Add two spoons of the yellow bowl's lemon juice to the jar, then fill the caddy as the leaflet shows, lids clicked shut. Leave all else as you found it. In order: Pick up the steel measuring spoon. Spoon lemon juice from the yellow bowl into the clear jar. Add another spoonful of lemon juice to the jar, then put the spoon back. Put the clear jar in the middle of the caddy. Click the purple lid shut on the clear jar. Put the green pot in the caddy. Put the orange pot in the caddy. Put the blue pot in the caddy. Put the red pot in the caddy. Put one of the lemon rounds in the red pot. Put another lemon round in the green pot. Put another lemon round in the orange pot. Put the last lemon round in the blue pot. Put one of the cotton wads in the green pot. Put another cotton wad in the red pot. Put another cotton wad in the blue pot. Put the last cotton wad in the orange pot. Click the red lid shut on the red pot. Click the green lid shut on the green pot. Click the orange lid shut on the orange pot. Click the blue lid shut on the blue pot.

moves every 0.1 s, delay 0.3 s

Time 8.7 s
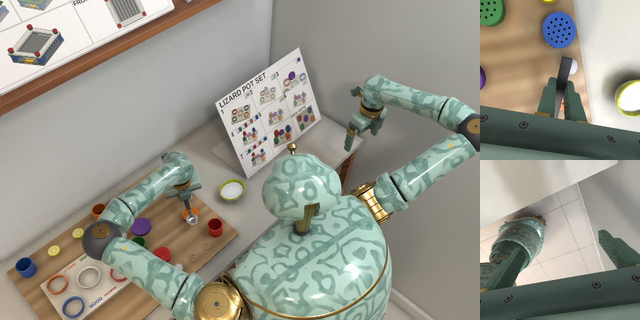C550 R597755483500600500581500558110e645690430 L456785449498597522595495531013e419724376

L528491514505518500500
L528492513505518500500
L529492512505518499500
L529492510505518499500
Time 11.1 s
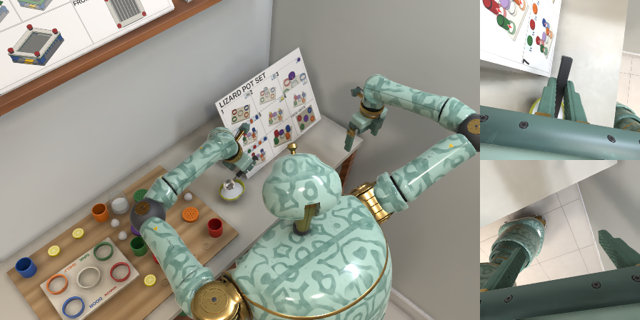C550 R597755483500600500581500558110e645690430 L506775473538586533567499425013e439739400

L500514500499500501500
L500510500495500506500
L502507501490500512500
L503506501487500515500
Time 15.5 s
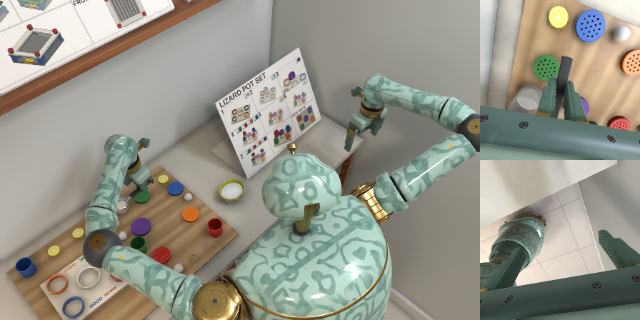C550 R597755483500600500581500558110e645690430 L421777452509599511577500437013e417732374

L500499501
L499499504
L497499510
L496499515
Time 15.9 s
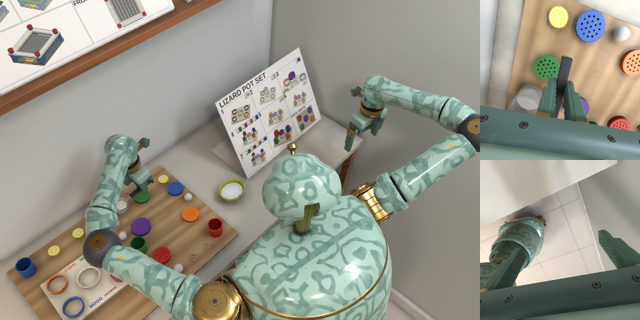C550 R597755483500600500581500558110e645690430 L421777452509599511577500437013e417732374

L495500520
L494499522
L494499520
L495499516
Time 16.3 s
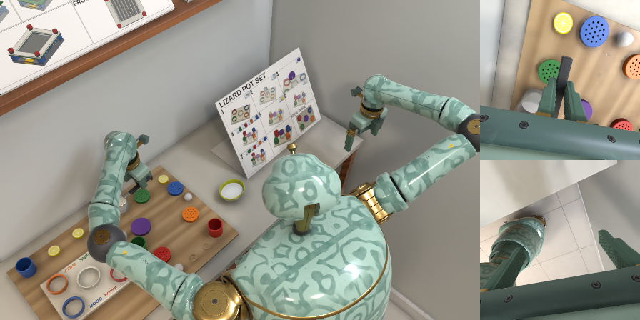C550 R597755483500600500581500558110e645690430 L420777456509599511577499437013e419732378

L497499512
L498499507
L499497503503500498500
L500493501506500495500
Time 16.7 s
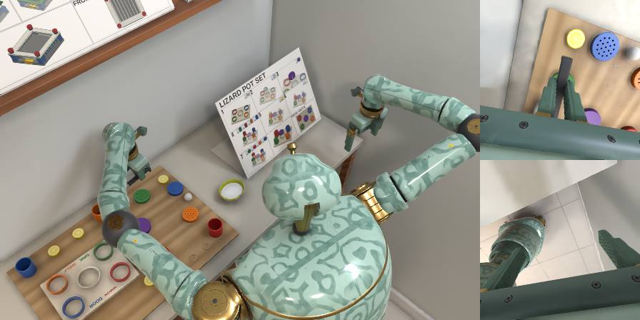C550 R597755483500600500581500558110e645690430 L418777464510599510577499437013e426732388

L500489499510500492500
L500487499514500489500
L499486498515500487500
L498485497515500487500
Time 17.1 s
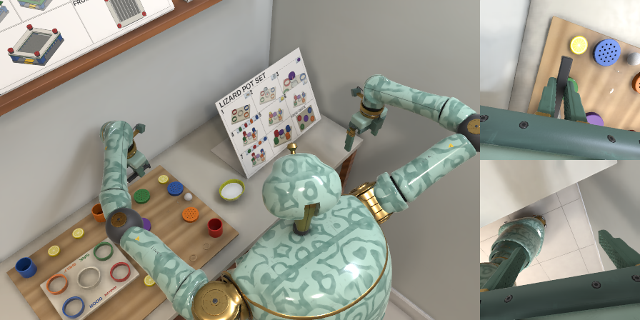C550 R597755483500600500581500558110e645690430 L417776466513598515577500437013e427732388

L498485496515500488500
L497486495515500488500
L496487494515500487500
L495487493515500487500
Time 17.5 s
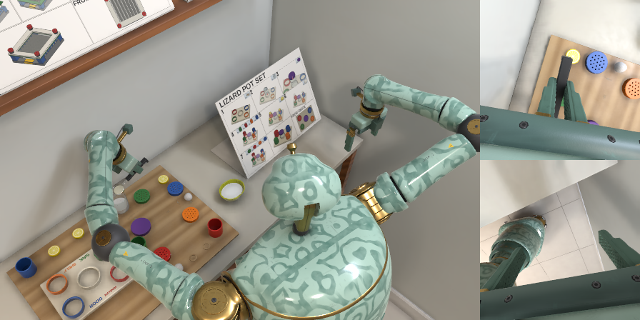C550 R597755483500600500581500558110e645690430 L417770466528589535577500437013e419736378

L494487492515500487500
L494486491515500487500
L493487490515500487500
L492488490515500488500
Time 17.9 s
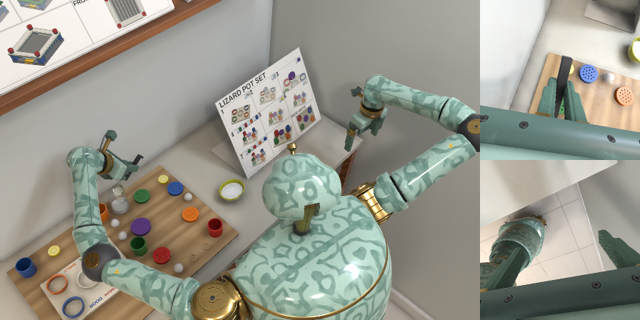C550 R597755483500600500581500558110e645690430 L415764464543573553578500437013e414742368

L492490490515501488500
L492491489515501488500
L493493491512500490500
L495495493508500493500
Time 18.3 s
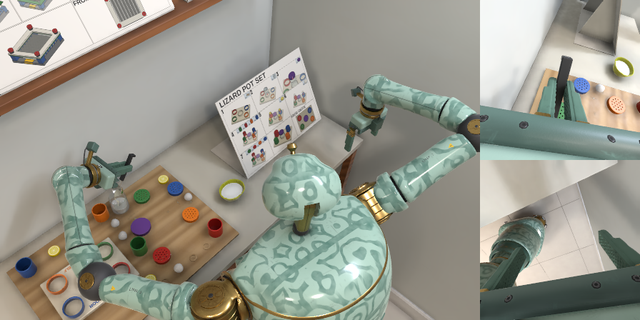C550 R597755483500600500581500558110e645690430 L412759460555550567578500437013e412749360

L498497497504500497500
L500499499
hold
hold
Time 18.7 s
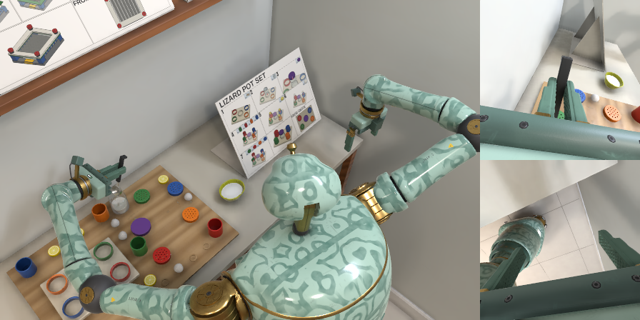C550 R597755483500600500581500558110e645690430 L408756456561529574577500437013e413755355

hold
hold
hold
hold
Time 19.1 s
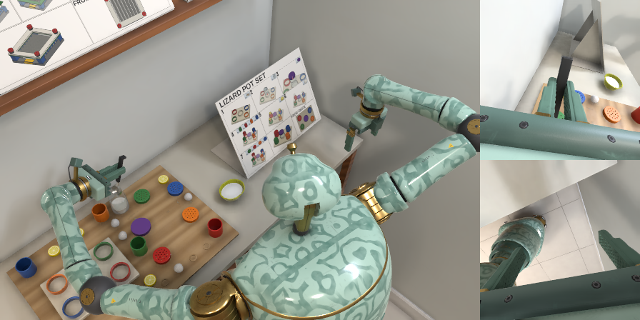C550 R597755483500600500581500558110e645690430 L408756456561528575578500437013e413756355

hold
hold
hold
hold
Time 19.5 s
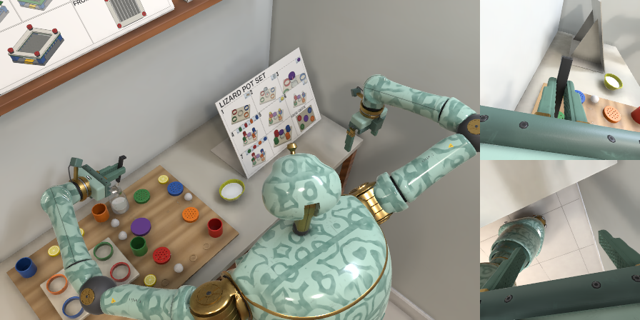C550 R597755483500600500581500558110e645690430 L408756456561528574578500437013e413756355

hold
hold
hold
hold
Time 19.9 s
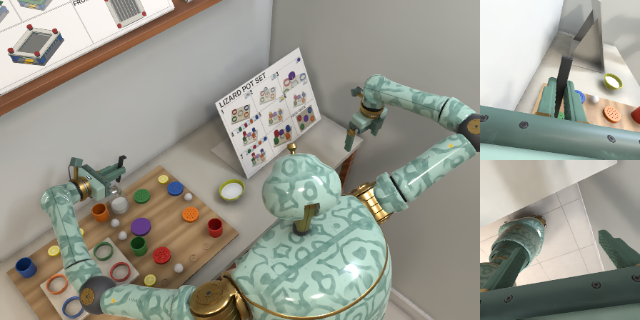C550 R597755483500600500581500558110e645690430 L408756456561528574578500437013e413756355

L507494501499501501500e502504503
L516491503497501502500e502504504
L531496507494501506500e501501502
L545502510492502508500
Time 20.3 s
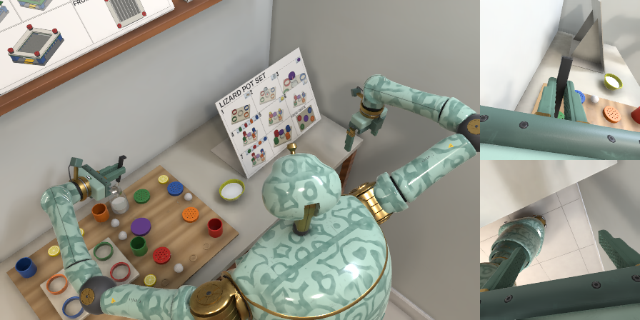C550 R597755483500600500581500558110e645690430 L408756456561528574578500437013e413756355

L552506511491503509500
L552509510491503509500
L551510510490503510500
L550510510490503510500
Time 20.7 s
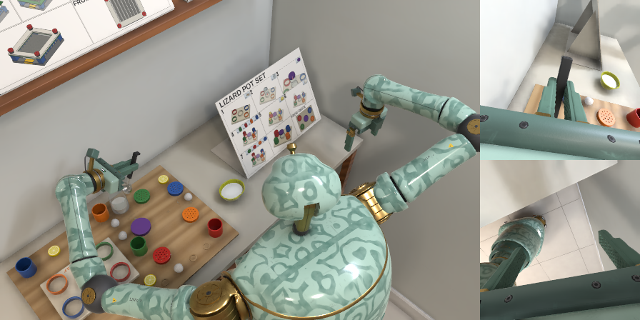C550 R597755483500600500581500558110e645690430 L421755459560538571576501435013e413757356

L551511509490503510500
L551511509490503509500
L551511509490503509500
L550512509491503510500
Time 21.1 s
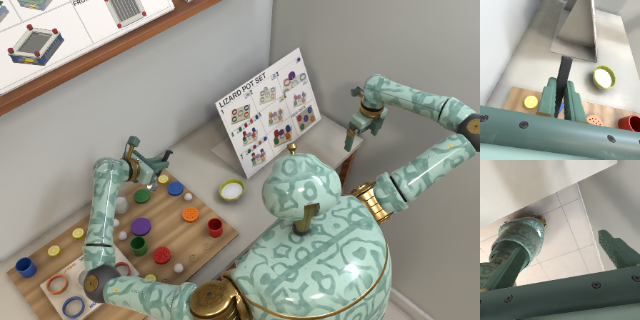C550 R597755483500600500581500558110e645690430 L443759464556556561573502432013e414754363

L550512508491503510500
L550512508490503509500
L550512508490503510500
L547512507491503510500
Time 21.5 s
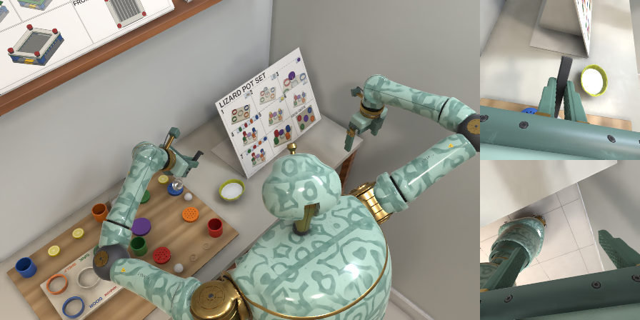C550 R597755483500600500581500558110e645690430 L465764468549572549570502428013e419749375

L538509505493502507500
L526506503495501505500
L513503501
hold
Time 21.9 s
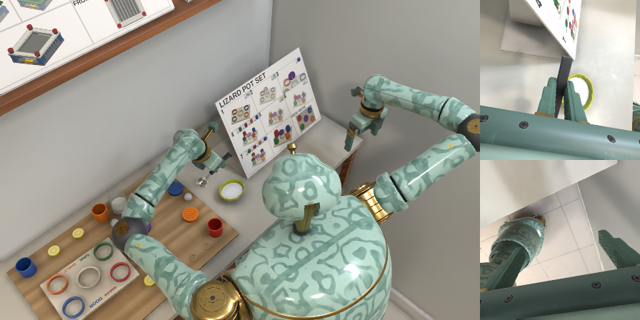C550 R597755483500600500581500558110e645690430 L487770472539585535566501425013e430742391

L500499499
hold
hold
hold
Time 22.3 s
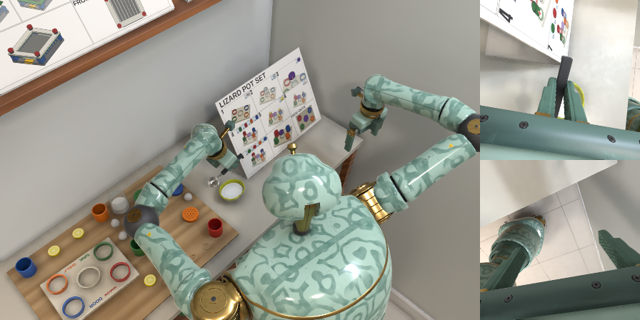C550 R597755483500600500581500558110e645690430 L494772473536588531565500424013e435740397

hold
hold
hold
L506500500
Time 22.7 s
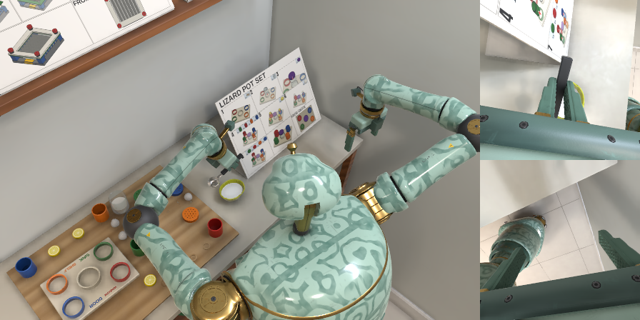C550 R597755483500600500581500558110e645690430 L494772473536588531565500424013e435740397

L513501500
L524502501
L531504502501501499500
L525512500503500496500
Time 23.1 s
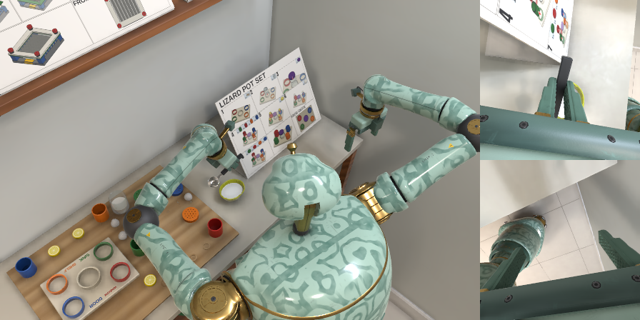C550 R597755483500600500581500558110e645690430 L495772473536588531565500424013e436740397

L514520498506500493500
L505523498505500494500
L500522499502500497500
L500518499501500499500
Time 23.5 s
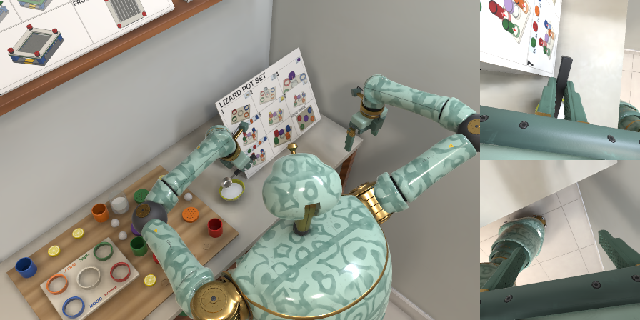C550 R598755483500600500581500558110e645690430 L506775473538587533565500424013e440742400

L501514499500500501500
L501510500495500507500
L501507501490500512500
L502505502487500515500
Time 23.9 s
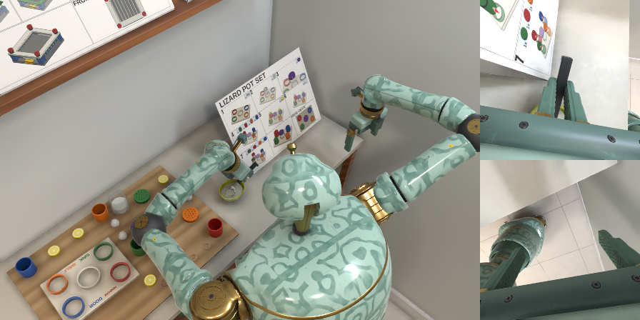C550 R597755483500600500581500558110e645690430 L507784473543583536565500424013e438751397

L501505501487500515500
L500505500487500516500
L500504499488500515500
L501499500493500509500
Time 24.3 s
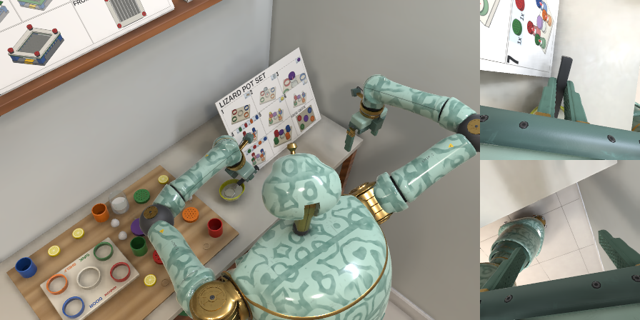C550 R597755483500600500581500558110e645690430 L507788473530592525565500424013e445745403

L501494500498500504500
L501490500
L502487501499500500500
L501482501499500500500
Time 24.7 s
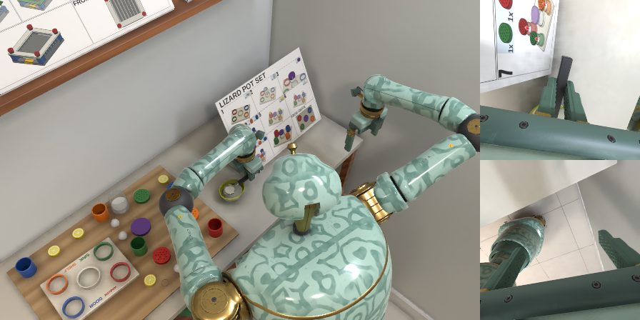C550 R598755483500600500581500558110e645690430 L508790473512599510565500424013e457738410

L498477500
L486479496500499500500
L474484493500498500500
L464491490500498500500
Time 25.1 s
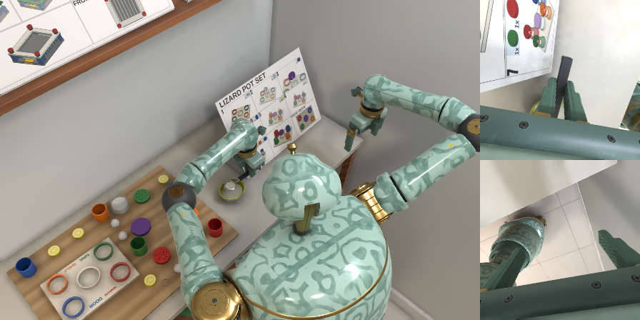C550 R597755483500600500581500558110e645690430 L508784474511599509565500424013e459734411

L459496489499498500500
L457499489499498500500
L457500489500497500500
L457500488500497501500
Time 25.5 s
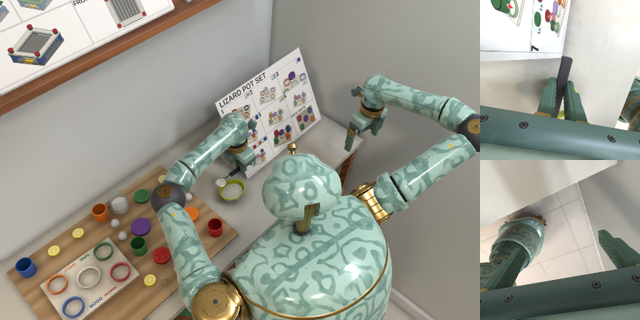C550 R597755483500600500581500558110e645690430 L498777471511599510567500425013e451730407

L457500488499498501500
L457500488499498500500
L457500489500497500500
L457499489500497500500
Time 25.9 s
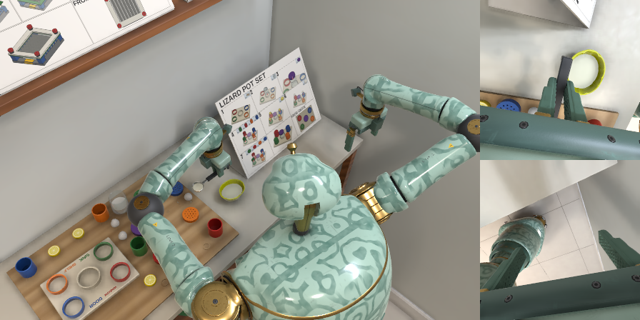C550 R597755483500600500581500558110e645690430 L479777467510599510570500428013e438731399

L457499488500498500500
L458500488500498500500
L457500489499497501500
L457499489499497501500
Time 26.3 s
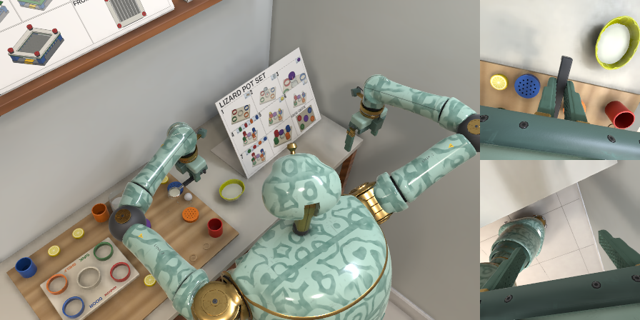C550 R597755483500600500581500558110e645690430 L461777462510599510572500431013e428732390

L458499489500498500500
L460499489500498500500
L464499490500497501500
L470500492
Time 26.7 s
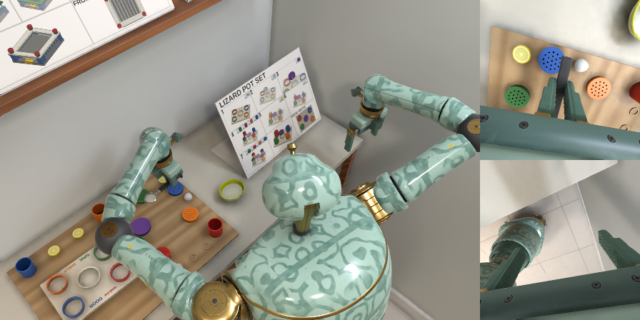C550 R597755483500600500581500558110e645690430 L442777457509599510575500434013e421733382

L477500494500499500500
L485500496500499500500
L491499497
hold
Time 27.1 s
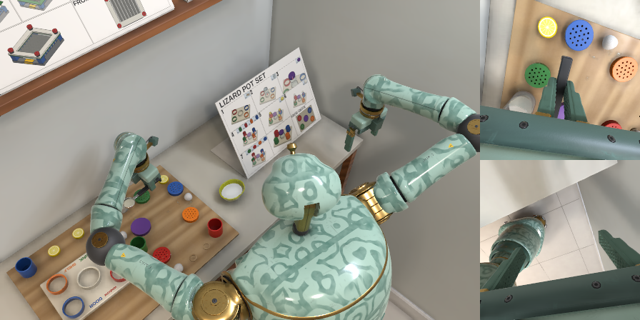C550 R597755483500600500581500558110e645690430 L426777453509599510577500436013e418733376

hold
L500499500
hold
hold
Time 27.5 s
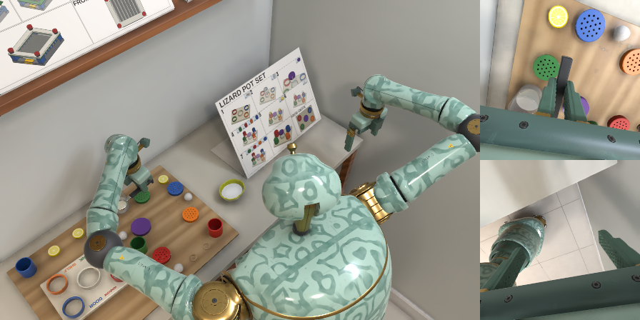C550 R597755483500600500581500558110e645690430 L421777452509599510577500436013e417734374

hold
hold
hold
hold
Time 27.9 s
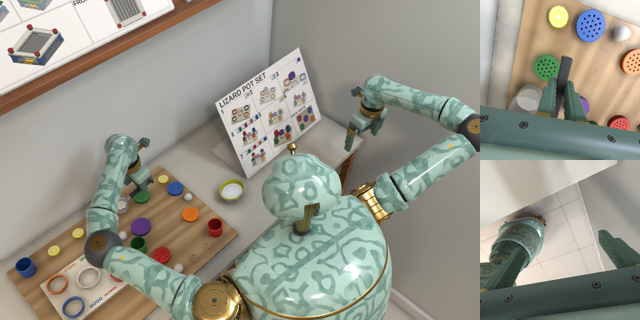C550 R597755483500600500581500558110e645690430 L421777452509599510577500436013e417734374

L499500502
L499500505
L498500510
L496499515
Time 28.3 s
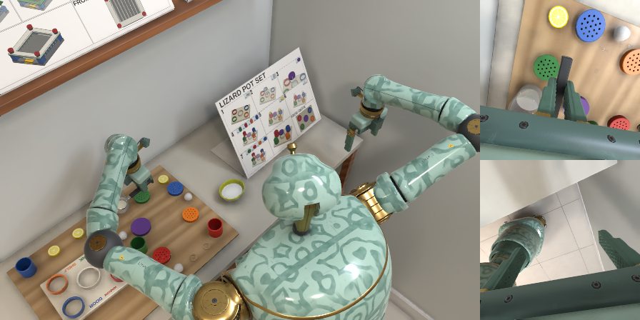C550 R597755483500600500581500558110e645690430 L421777452509599510577500436013e417734374

L494499519
L494500522
L495500520
L495500517
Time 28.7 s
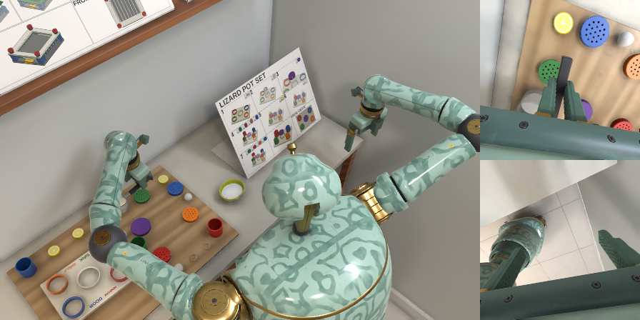C550 R597755483500600500581500558110e645690430 L420777456509599510577499436013e420734379

L496499512
L498499507501499500500
L499497503504499498500
L500494501506500496500
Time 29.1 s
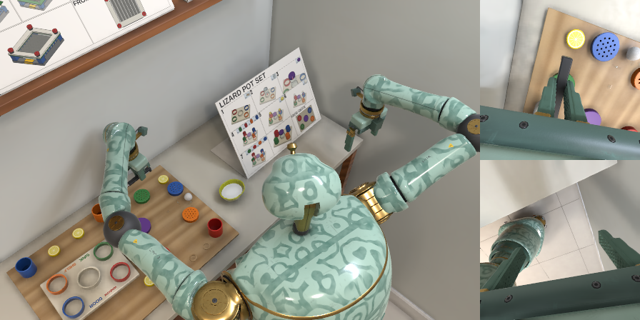C550 R597755483500600500581500558110e645690430 L418778464509599510577499436013e427733389

L500489499510500492500
L500486498513500489500
L499485497515500487500
L498486497515501487500
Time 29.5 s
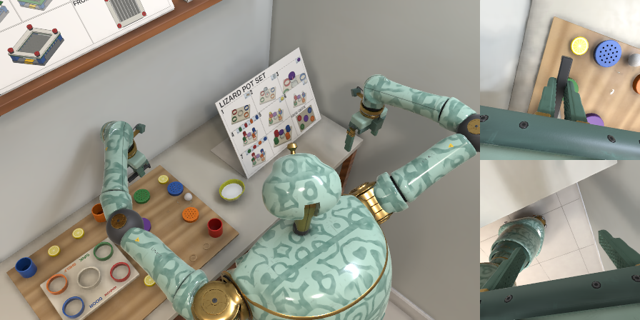C550 R597755483500600500581500558110e645690430 L417776467512598515578500437013e427733389

L497486496515501487500
L497486495515500487500
L496486494515500488500
L495486493516500488500
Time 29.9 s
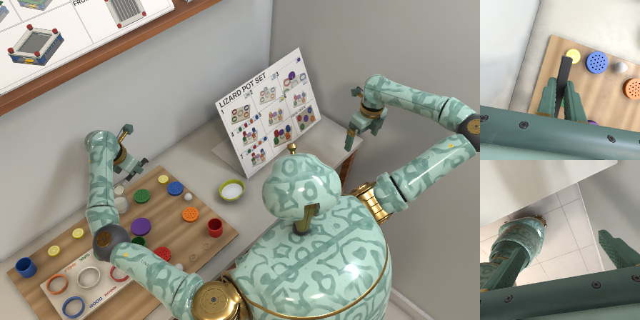C550 R597755483500600500581500558110e645690430 L417771466528589535577500437013e420737379

L494486492515500487500
L494487492515500487500e493513479
L494488491515500487500
L493488490515500487500
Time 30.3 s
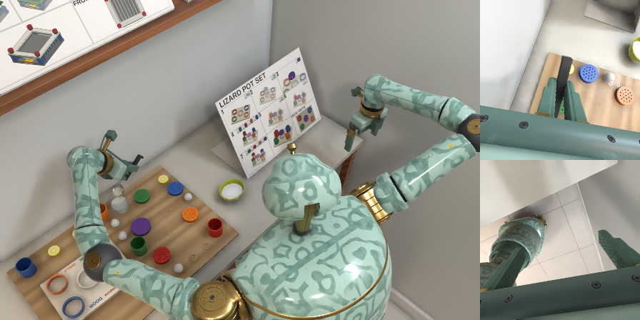C550 R597755483500600500581500558110e645690430 L415765464543573553577501437013e415743368

L492489489515500488500
L491490489515500488500
L493492491512501490500
L495495494508501493500
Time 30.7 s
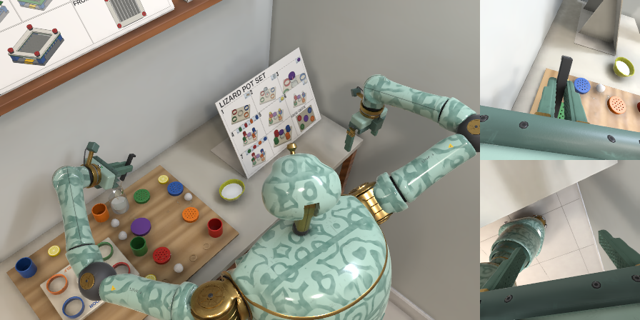C550 R597755483500600500581500558110e645690429 L412759460555550567578500437013e413750360

L498498497504500497500
hold
hold
hold
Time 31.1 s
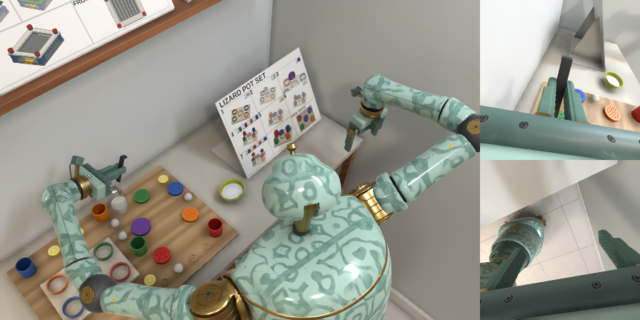C550 R597755483500600500581500558110e645690429 L408756456561529574577500436013e413756356

hold
hold
hold
hold
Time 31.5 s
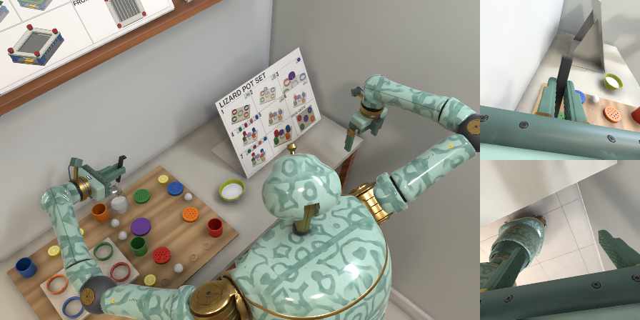C550 R597755483500600500581500558110e645690429 L408756456561528574578500437013e413756355

hold
hold
hold
hold
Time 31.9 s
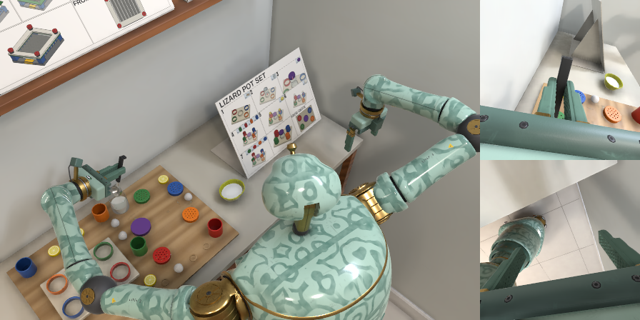C550 R597755483500600500581500558110e645690429 L408756456561528574577500437013e413756355

hold
hold
hold
hold
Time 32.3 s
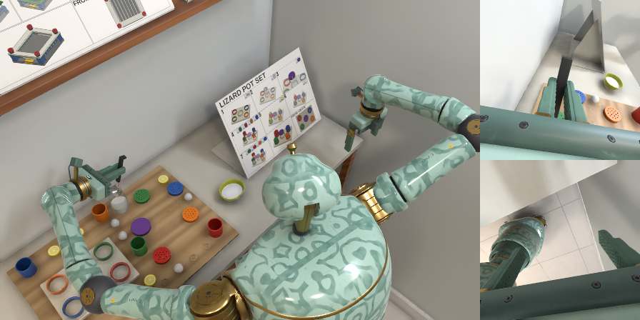C550 R597755483500600500581500558110e645690429 L408756456561528574577500437013e413756355

hold
hold
L504496498497497500500
L507494497494494499500
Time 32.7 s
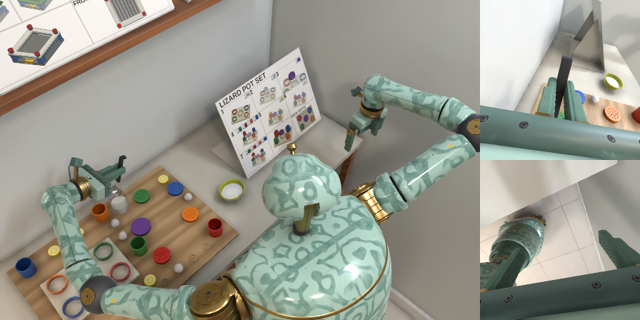C550 R597755483500600500581500558110e645690429 L408756456561528574577500437013e413756355

L510498495490490500500
L512505494488488500500
L514509494487487500500
L514511494486487500500
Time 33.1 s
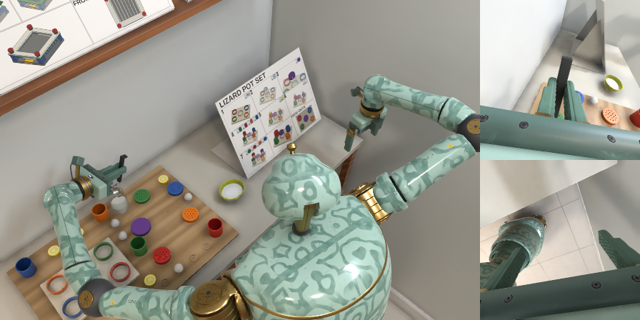C550 R597755483500600500581500558110e645690430 L410755456557531576580497440013e412756352

L513511494486487500500
L512511494486487500500
L512511493487487500500
L512512493487487500500
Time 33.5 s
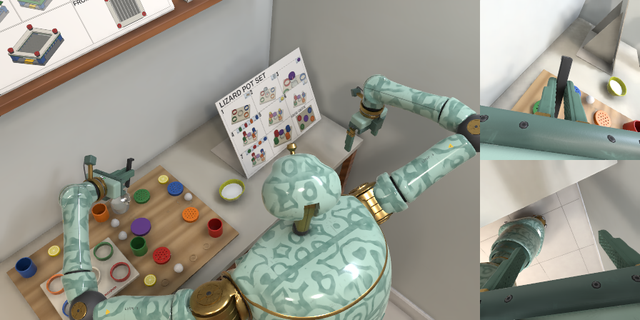C550 R597755483500600500581500558110e645690429 L415758453542546578590487459013e410752343

L512513493486487500500
L512512493486486500500
L512512493486486500500
L512512492486486499500
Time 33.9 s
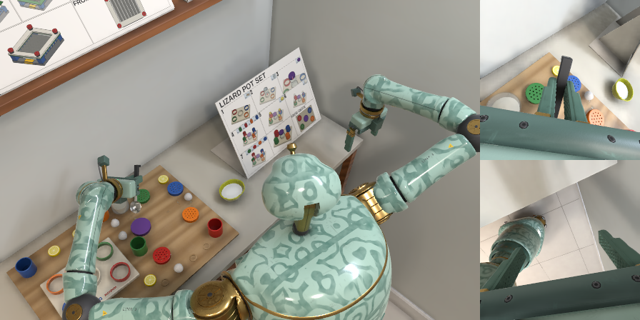C550 R597755483500600500581500558110e645690430 L421764451527561574596481480013e409747340

L512513492486487499500
L511513492486487500500
L511512492486487500500
L512512491486487500500
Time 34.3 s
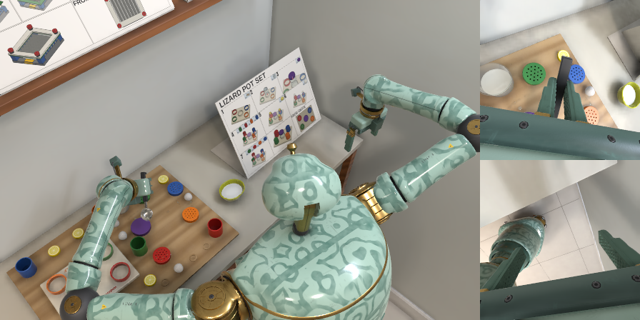C550 R597755483500600500581500558110e645690430 L426769448513576564598479505013e408743342

L511513491486486500500
L511513491486486500500
L512513490486487500500
L512513490486487500500
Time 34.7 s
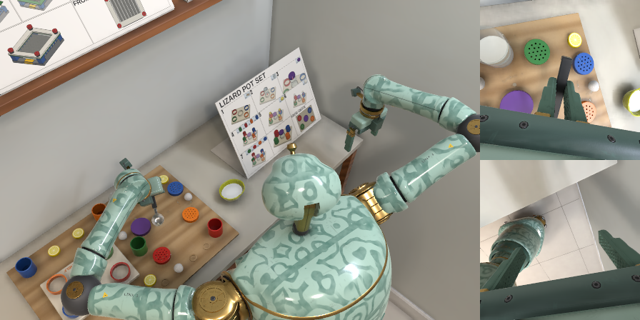C550 R597755483500600500581500558110e645690430 L431775444502587549594482528013e409739349

L511514490486486499500
L511514490487487499500
L509515491489490500500
L507514493492492500500
